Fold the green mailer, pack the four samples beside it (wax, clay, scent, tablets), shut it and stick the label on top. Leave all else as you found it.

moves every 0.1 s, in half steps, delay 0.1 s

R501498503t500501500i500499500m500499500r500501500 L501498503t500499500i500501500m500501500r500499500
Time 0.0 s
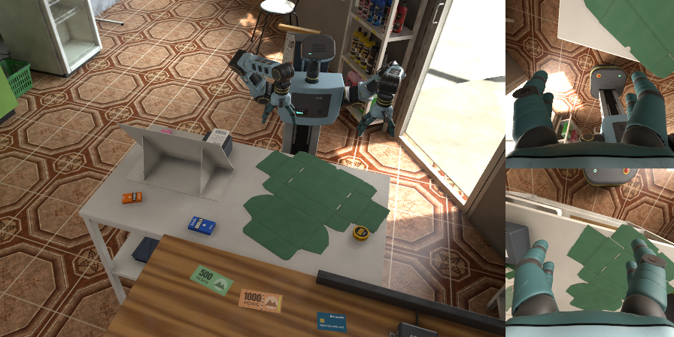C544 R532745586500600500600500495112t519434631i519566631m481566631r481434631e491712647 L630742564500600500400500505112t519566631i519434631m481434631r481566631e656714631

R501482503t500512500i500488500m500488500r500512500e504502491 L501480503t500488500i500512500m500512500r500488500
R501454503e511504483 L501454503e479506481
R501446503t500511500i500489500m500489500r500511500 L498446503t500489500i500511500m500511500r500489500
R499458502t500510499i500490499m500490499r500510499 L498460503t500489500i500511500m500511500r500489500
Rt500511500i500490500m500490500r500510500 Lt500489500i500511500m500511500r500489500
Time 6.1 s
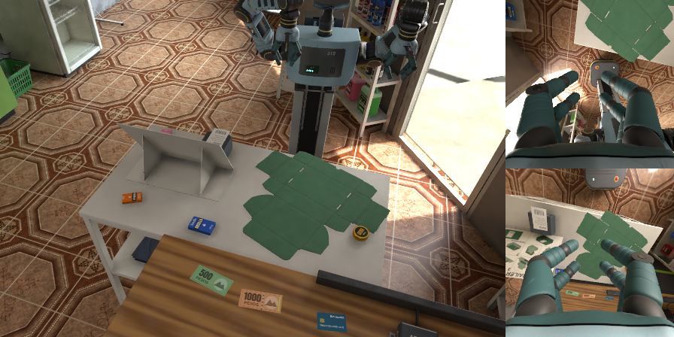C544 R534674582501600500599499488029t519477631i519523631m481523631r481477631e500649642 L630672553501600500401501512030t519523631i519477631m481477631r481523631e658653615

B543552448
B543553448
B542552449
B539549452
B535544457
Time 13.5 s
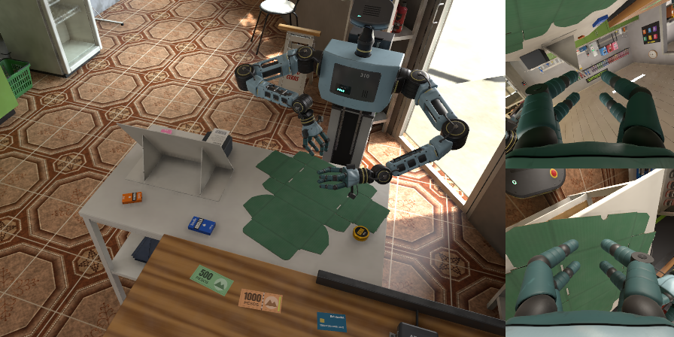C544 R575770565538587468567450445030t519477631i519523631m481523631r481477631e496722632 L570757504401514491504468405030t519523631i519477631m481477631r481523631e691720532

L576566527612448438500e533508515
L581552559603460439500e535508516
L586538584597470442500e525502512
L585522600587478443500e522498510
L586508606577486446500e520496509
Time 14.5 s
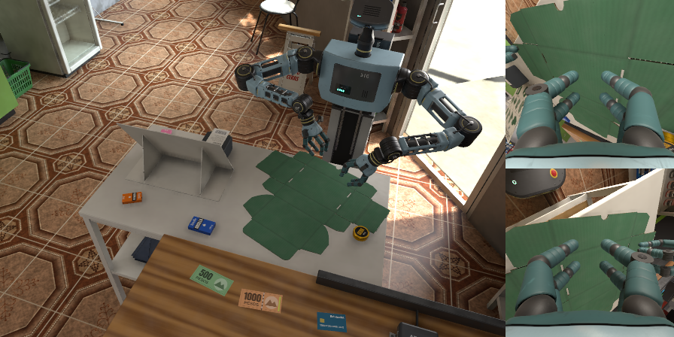C544 R575770565539587468567450445030t519477631i519523631m481523631r481477631e496722632 L602773529450584519562550439030t519523631i519477631m481477631r481523631e704721538

L533486537519504482500
L520492521
hold
L504498505
hold
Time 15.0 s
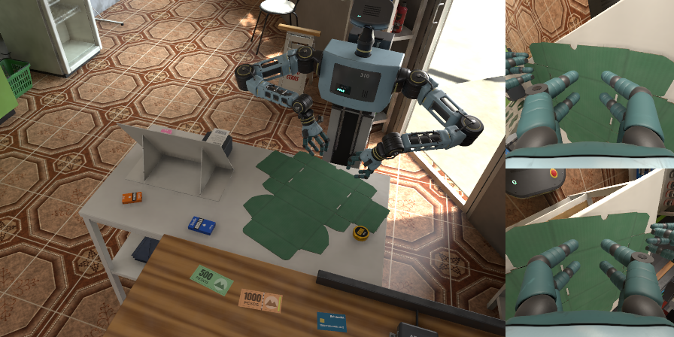C544 R575770565538587468567450445030t519477631i519523631m481523631r481477631e496722632 L609770537461587531567550445030t519523631i519477631m481477631r481523631e705720539

hold
hold
R502526501 L500526500
R502554501 L500554500501498498500
R502572501500498500500 L502572501
R502570501 L502570501
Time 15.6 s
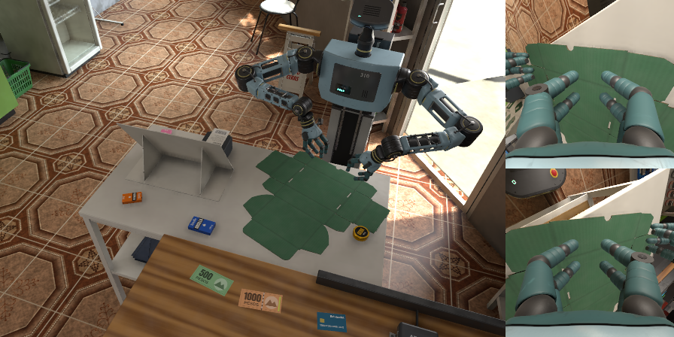C544 R575775564539587468567450445030t519477631i519523631m481523631r481477631e497723632 L609775537461587532567550445030t519523631i519477631m481477631r481523631e704721539

R501558503 L502558501
R501544503 L501544503
R501526503 L501528503
hold
R502510501
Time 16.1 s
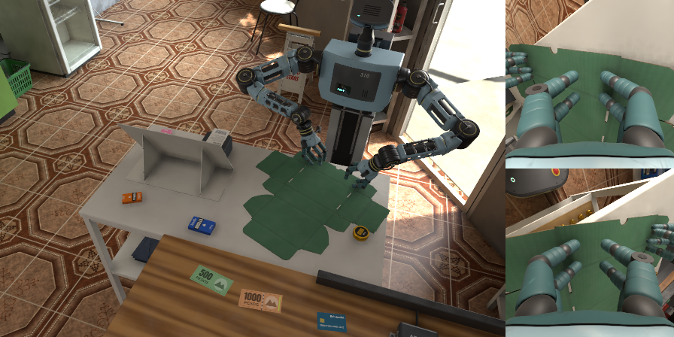C544 R575784565539587468567450446027t519480630i519523631m481523631r481480630e498727633 L609784536462587531568550445028t518521631i519477631m481477631r481521630e703725539

Rt500496501r500496501
Rt500495502r500495502 Lt500504501r500504501
Rt500494502r500494502 Lr500504502
R498506503498494499500t500493502r500493502 L497506515502494501500t500505502r500505502
R487504508499484497500r500492502 L495506533502484501500t500506502r500506502
R477504513499474497500t500492502r500491502 L494504552502474501500r500506502
R466504515500468500500t500491503 L494506566502468501500t500506502r500506502
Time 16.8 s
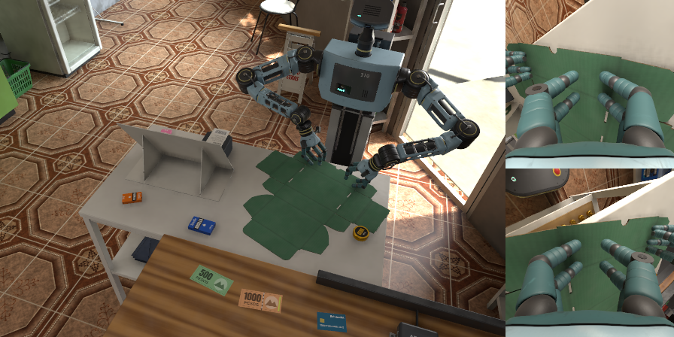C544 R575784565540587470569450448026t519481630i519523631m481523631r481481630e498727633 L609785537461587530569549447028t518521630i519477631m481477631r481521630e704725540

R462504518500466500500t500490503r500489503 L492506569502466501500t501507502r500507502
R461504515500466500500 L489506570502464501500r500507502
R466506511500472500500t500489502r500489502 L491506557502470501500t501507502r500507502
R477506506500482500500r500489502 L493506539t501507502r500507502
Rt500489502 Lt501508502r500508502
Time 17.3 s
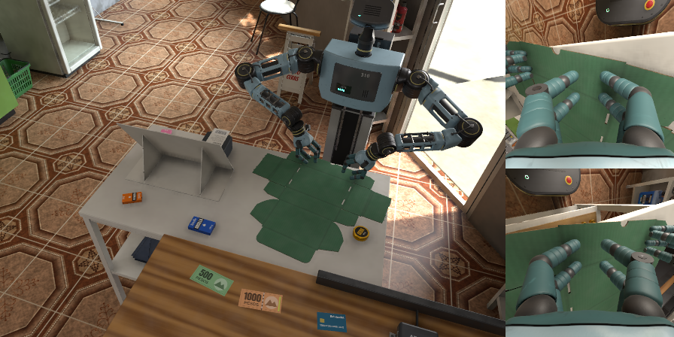C544 R569784568546587479579450464027t519479631i519523631m481523631r481479631e496723638 L608784549455587520579549464028t519521631i519477631m481477631r481522631e708726542

Rt500488502r500488502
hold
Rr500488502
R493504503t500488502r500487502 L501506506t500508501
R488490507500504500500t500487502 L508492496503504499500
R478476512500510500500t500487501r500487502 L523476484503510499500r500508501
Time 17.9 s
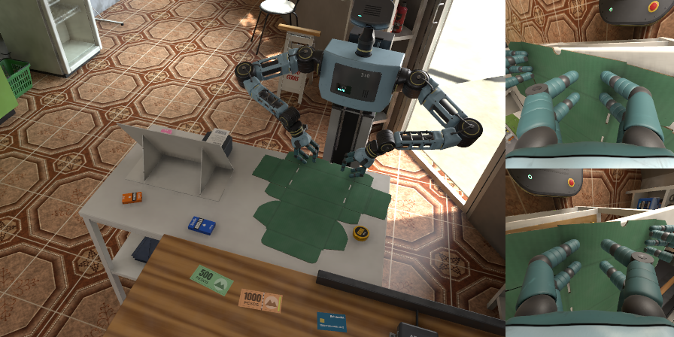C544 R568784568547586481580450467028t519479631i519523631m481523631r481478631e496723638 L607784551454587518580550467029t519522631i519477631m481477631r481523631e708726542

R451474527 L555474465
R423480540t500495500 L584478453t500501500r500501500
R402488552t500506499r500506499 L609488448t500495499r500496499
R397498553t500510499r500509499 L613496450t500494499r500494499
R416516542t500509499r500510499 L592516460
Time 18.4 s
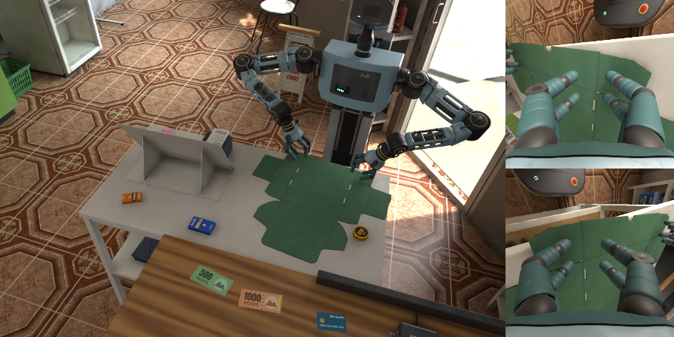C544 R556780573546586479578450464039t519468632i519523631m481523631r481467633e494717650 L618781544455587522579550464035t519528632i519477631m481477631r481528632e717719548

R444534525r500506499 L559534472
R486532507 L518534491t500499500
R513522495t500501500 L489520505t500499500
R522508493 L481508511
hold
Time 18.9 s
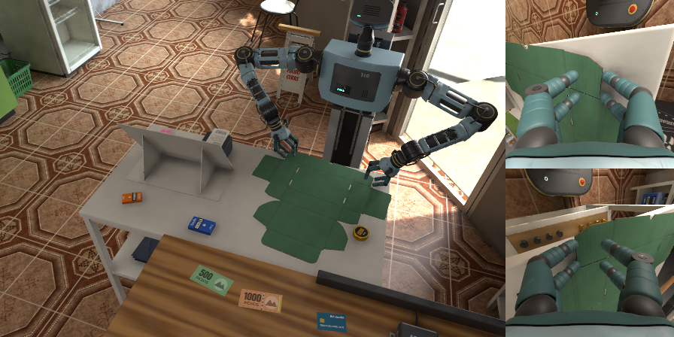C544 R546784578546586479578450464030t519477631i519523631m481523631r481477631e495714658 L629785539455586522579550464030t519523631i519477631m481477631r481523631e723716554

hold
R510504499
Lt500497500r500498500
L496504507501500503500t500496499i500505499m500505499r500495499
Rt500502500r500502501 Lt500492498i500511497m500511497r500489497
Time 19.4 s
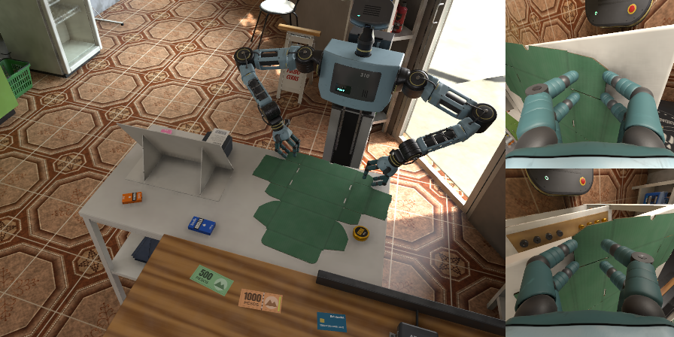C544 R547784578545587479579451463031t519476631i519523631m481523631r481475631e495715657 L629785539456587521579549464032t519525631i519477631m481477631r481525631e722716553

Rr500503501 Lt500489497i500516495m500516495r500483495
Lt500494499i500507498m500507498r500490498
R507500500r500504500 L493496507t500496499i500501500m500501500r500493498
R507488500498500496500t500502500 L491482506t500498500i500495502m500495502r500495499
R510472499497500493500t500503500r500505500 L488466507503500507500t500499500i500494502m500494502r500497500
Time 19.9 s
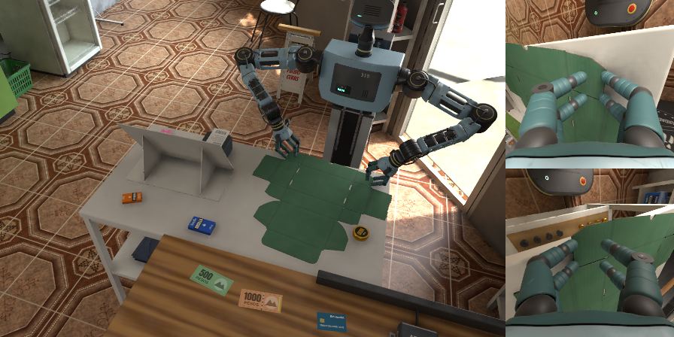C544 R547784577544587479579451463031t519476631i519523631m481523631r481475631e495715657 L629785539456587521579549464018t519522630i519488628m481488628r481522630e722716553

R514454497495500489500 L487452508505500511500t500499500i500494502m500494502r500498500
R522440493493500486500t500505499r500507499 L482440512506500516500t500499500
R532432488490500479500t500506499 L472432517510500521500i500496501m500496501r500497500
R547434481488500475500t500507498r500509498 L458432523512500525500r500497499
R561440474488500475500 L441440530512500525500t500495499i500501499m500501499r500494498
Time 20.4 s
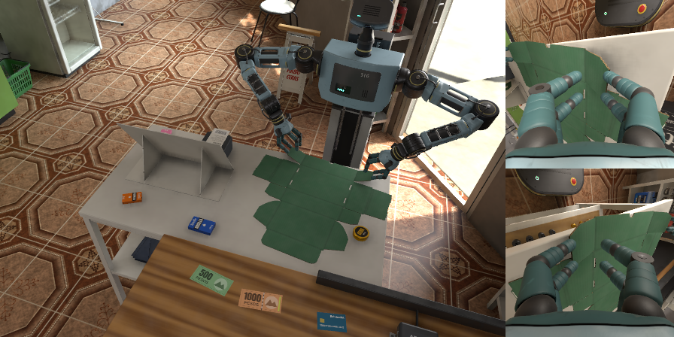C544 R550774577550583476575444465033t519474632i519523631m481523631r481474632e495712659 L626774541449583524575556465028t519526631i519481631m481481631r481525631e724714555

R576458466491500477500t500507498r500509498 L428460536510500521500t500493498i500505498m500505498r500490497e476514474
R586480461494498484500 L418480539509500516500t500493499i500507498m500507498r500490498e464522461
R586504461t500499501e493528428 L416502540t500498500i500503499m500503499r500495499
R582524464t500496502r500498502 L418522539501500503500t500502501i500499500m500499500r500501501
R574542468501500503500t500493502r500495502 L427540537497500498500t500505502i500496501m500496501r500504502
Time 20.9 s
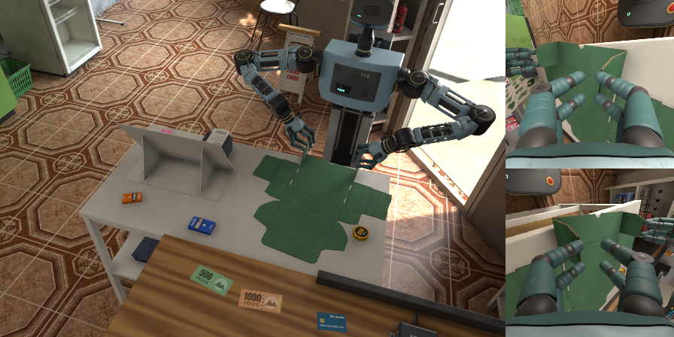C544 R564767569559576472569435468021t519486629i519523631m481523631r481486629e494715652 L612767547441575528569566469013t519515628i519486629m481486629r481514628e719716549

R564560473504500508500t500490503r500492503 L437558532496500492500i500495501m500495501r500506502
R551572481505500511500t500488503r500489503 L452572525495500489500t500508503i500496501m500496501
R538574487503500509500t500496501r500491502 L466576518496500492500i500497501m500497501r500505501
R523564494r500493501 L481564514496500495500t500505501i500495501m500495501r500505501
Rr500498500 L493540510t500505501i500496501m500496501
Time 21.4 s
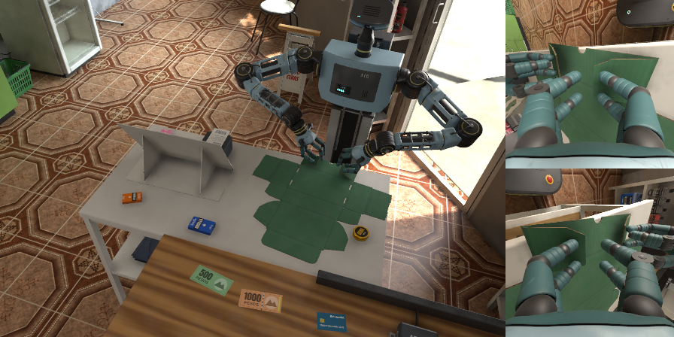C544 R575780564556579474572439467030t519476631i519523631m481523631r481478631e496723637 L600780552445579527572561467023t519520630i519480630m481480630r481519630e707725541

R501500503501500503500 L502500504t500505501r500503501
R490460508r500496501 L514458497499500497500r500504501
R473430515502500504500r500495501 L531430487498500496500t500506502
R451414527503500507500t500497501r500498501 L552414477496500492500t500504501
R431426538507500512500t500499500r500499500 L573426470493500488500
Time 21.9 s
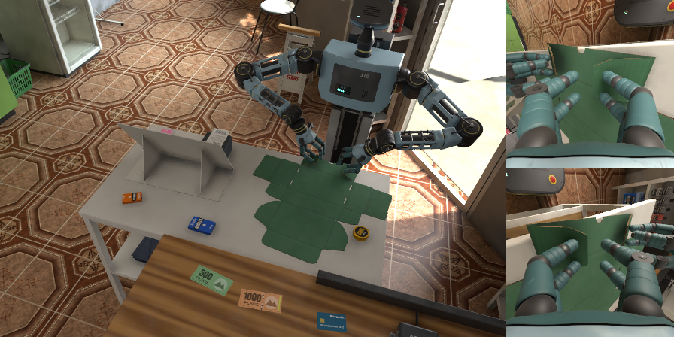C544 R573776565554581475573441466030t519477631i519523631m481523631r481477631e496722637 L603776551447581525573559466032t519525632i519477631m481477631r481523631e707724541

R415442544508500517500t500501500 L588440463492500483500t500499500r500500501
R424460538509500516500r500501500 L578460466492500483500t500497499r500499500
R449478526507500512500t500501500 L552478477r500499500
hold
R492496504
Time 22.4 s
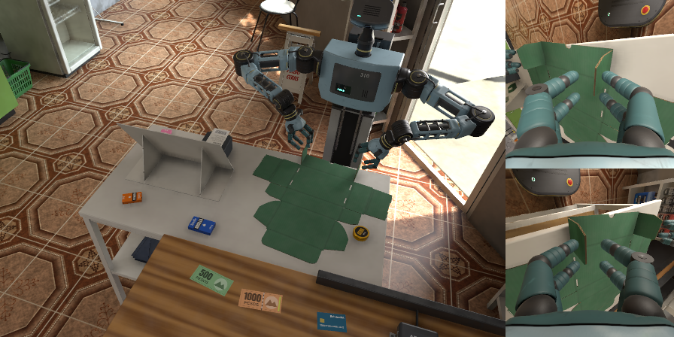C544 R559766572546586478578449463030t519477631i519523631m481523631r481477631e494714649 L617766545454586522578551464030t519524631i519477631m481477631r481523631e717716547

L503498499
hold
hold
R472500474 L498498463
R443498445 L493498421
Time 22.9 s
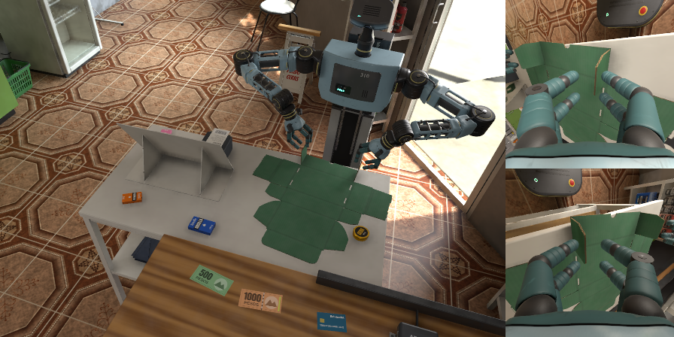C544 R559766572545587479578450463030t518477631i519523631m481523631r481477631e494713649 L617766545455587522579550464030t519524631i519477631m481477631r481523631e717715547

R421498420e498500460 L489498387
R413498410 L488498374
R413498410 L488498374e456502465
R414496413 L490496375e450502464
R415500414 L489500377497500501500
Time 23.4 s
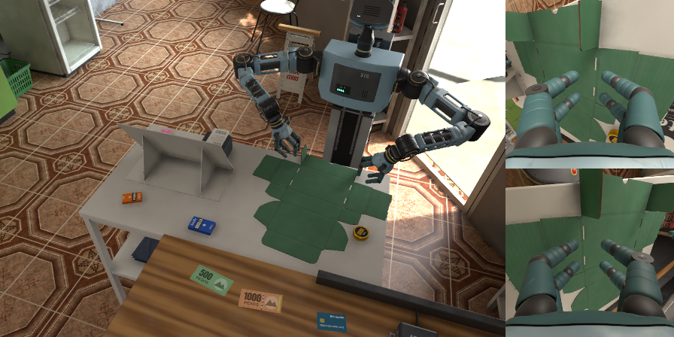C544 R543766556546586480578450463030t519477631i519523631m481523631r481477631e494714641 L615766522455586523578550464030t519524631i519477631m481477631r481523631e711717542

R417506413 L485506379
R425526411499502502500 L479524385
R433542409 L471542389
R439556408 L468556394
R445558413 L468560401
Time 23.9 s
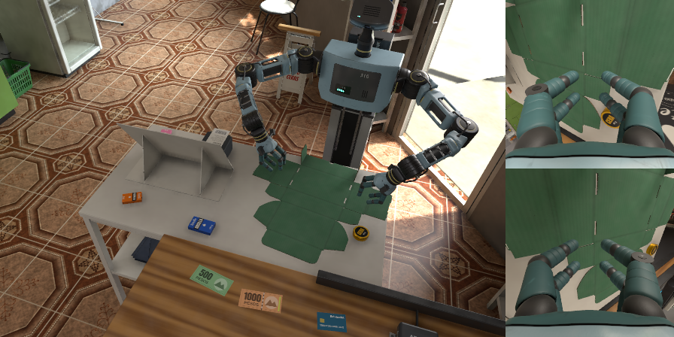C544 R527770538546586480578450463030t518477631i519523631m481523631r481477631e496717627 L611770498455586523578551463030t519524631i519477631m481477631r481523631e698719534

R462542438 L476544431
R481524468
L497508491
hold
hold
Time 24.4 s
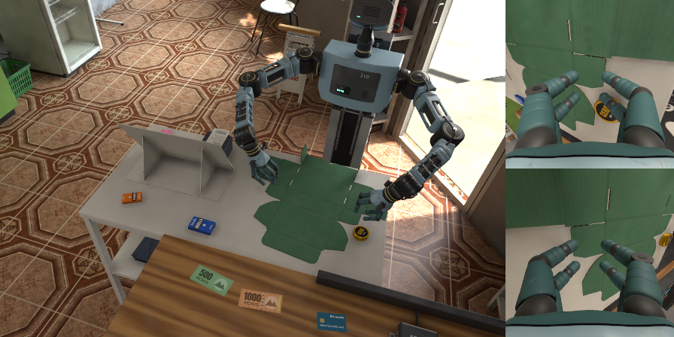C544 R521777527546586479578450463030t519477631i519523631m481523631r481477631e501721616 L607777486455586522578550463030t519524631i519477631m481477631r481523631e685723531

hold
R500516500 L500516500
R501532503e504506493 L501532503
R502546504 L502544504
R505546503 L499546504
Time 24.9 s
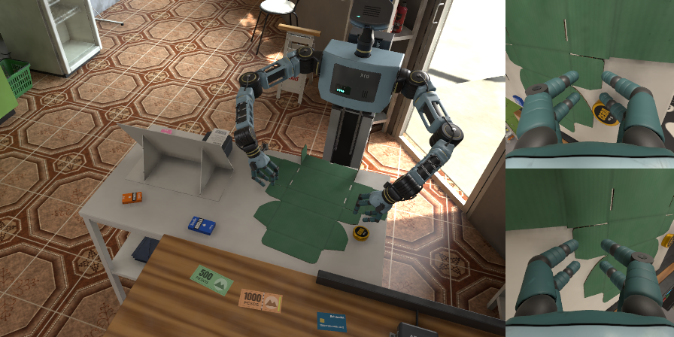C544 R521780528545587479578450463030t519477631i519523631m481523631r481477631e502722615 L607780486455587522578550463030t519524631i519477631m481477631r481523631e684724531

R516534498 L489534509
R526518491 L477518513e481506499
R524506492 L477506513e483498496
R518504495t500499500 Lr500501500
Rr500499500
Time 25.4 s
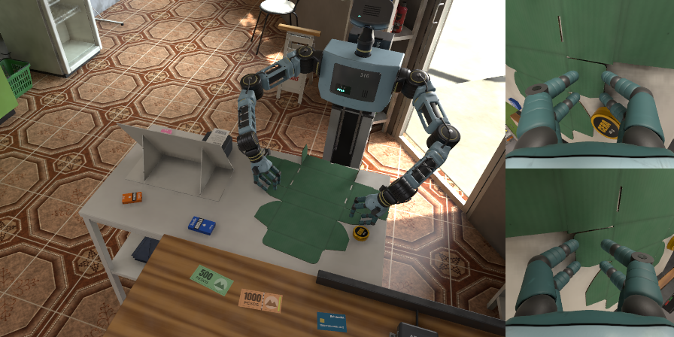C544 R523784527545587479578450463030t518477631i519523631m481523631r481477631e503723614 L605785488455587521579550463031t519524631i519477631m481477631r481524631e682726531

L494504506
Rr500501500
Lt500498500
Lr500498500
R508498498t500502500r500502500 L495498504t500497501
R508488498 L495486504r500497501
R509472497496500495500 L492470504504500505500t500496500
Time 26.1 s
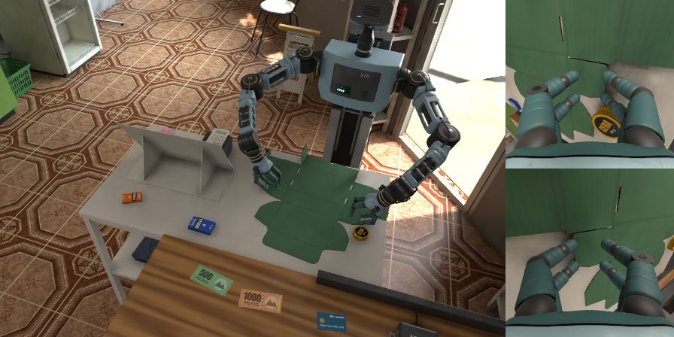C544 R524784527544587479579451463031t518476631i519523631m481523631r481475631e503723613 L605784488456587521579549463031t519525631i519477631m481477631r481524631e682725531

R512454496495500489500 L490454508505500511500t500496500r500497500
R521438495491500484500t500504500r500504500 L484438513508500517500t500494499r500496499
R531428490488500478500t500505499 L473428518510502521500r500495499
R546430482488500475500t500507498i500494498m500494498r500508498 L457430524512502525500t500493499r500494499
R561438474488500475500t500509497i500490497m500490497r500512497 L440440532512500525500t500492498
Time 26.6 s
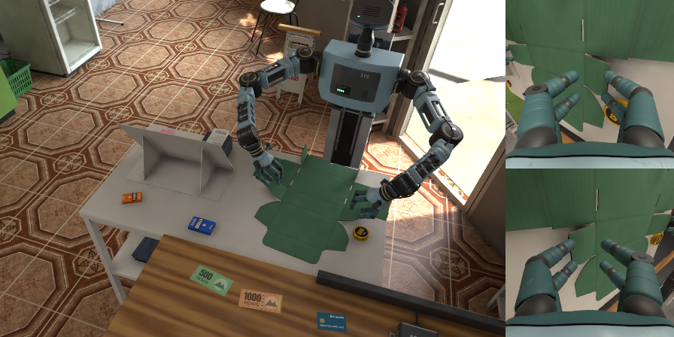C544 R526774525551583475575444464034t518473632i519523631m481523631r481473632e502722615 L602774489449583524575556465033t518526632i519477631m481477631r481526632e684723531

R576458466490500479500e511500476 L427460537510500521500t500492498r500494498
R583482462494500484500t500506499i500493498m500493498r500509498 L419484542509500516500r500497499
R584504460t500504500i500495498m500495498r500507498 L417504541504500508500t500500501
R572516469498500496500t500500501i500499500m500499500r500502500 L431516535t500503501r500504501
R547516481t500496502i500503501m500503501r500498501 L456518523t500506502r500507502
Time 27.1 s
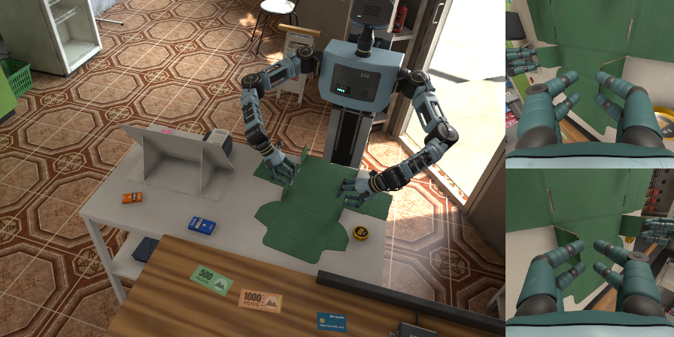C544 R541767518560575472568434467010t518486628i519512628m481512628r481487628e504722611 L588767496441575529568566468021t519515629i519477631m481477631r481515629e679724530

Rt500493502i500505502m500505502r500495502 Lt500508502r500509503
Rt500492503i500506502m500506502r500493502 Lt500510502r500511503
Ri500505501m500505501r500493502 Lt500512503r500513504
Ri500504501m500504501r500493502 Lt500513503r500514503
R500500500t500493502 L500500500t500514503r500515503
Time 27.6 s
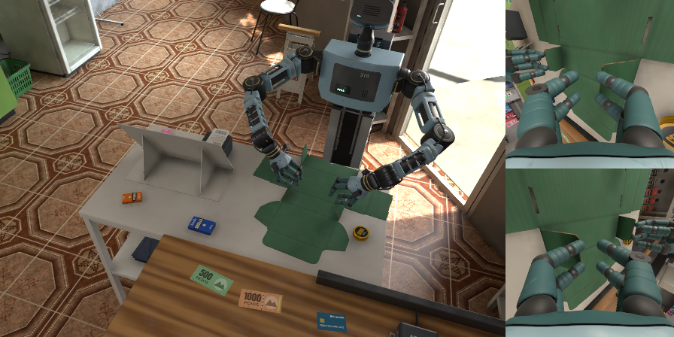C544 R545768517560575471568434468016t518486629i519518630m481518630r481486629e506723608 L583768498440575528568566468023t519516629i519477631m481477631r481516629e676725530

Lt500515503r500516503
L503504499t500515503r500516503
Lt500514503r500515503
Lt500514502r500515502
R504508498t500494502i500501500m500501500r500495502 L503514499r500515502
R513518495501500503500r500494502 L496528502499500497500t500514502r500516502
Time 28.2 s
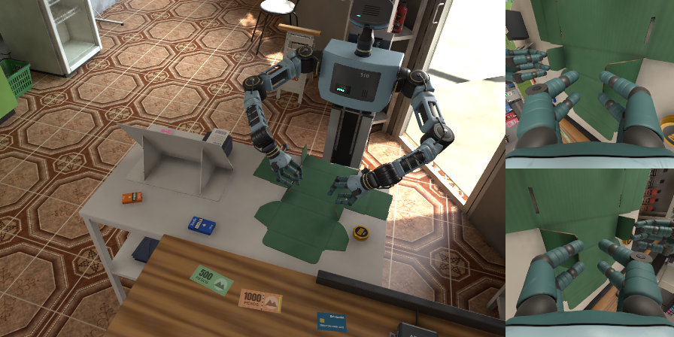C544 R545768517560575471567434468019t518484629i519520630m481520630r481484629e506723608 L583767498440575528568566468027t519521631i519477631m481477631r481521631e676725530

R525534488504500505500i500502500 L487544508499500494500t500514502
R536554483506500509500t500493502m500501500 L477566513497500491500t500515502
R538568480505500511500 L470576516495500489500t500508501r500511502
R536570486505500511500 L472574517494500491500t500493499r500502500
R525568495502500508500m500501500 L479568517494500494500t500490499r500498500
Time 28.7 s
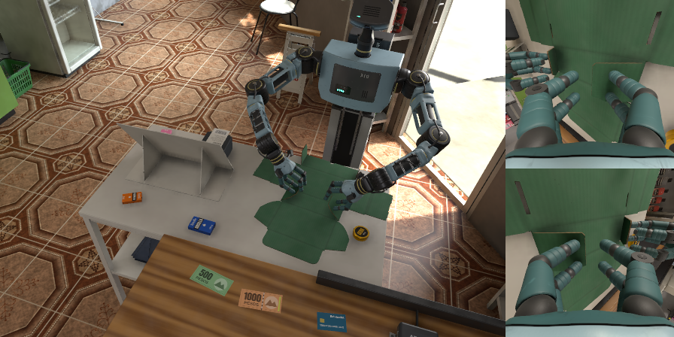C544 R549775513557578473570437466027t518479631i519522630m481521631r481480631e509725605 L580776499443578528570563467041t519534632i519477631m481477631r481533632e672727531

R514546500501500506500 L489548512496500495500t500492499r500496500
R503516502t500499500i500501500m500502500r500498500 L497520508t500496499r500499500
R494478506t500496501r500495501 L504482501t500499500r500502502
R479444510503500502500t501494502i500501501r500494502e479468510 L517446492501500498500e518472491
R456420523503500507500t501494502r500493502 L541422482499500494500t500501501
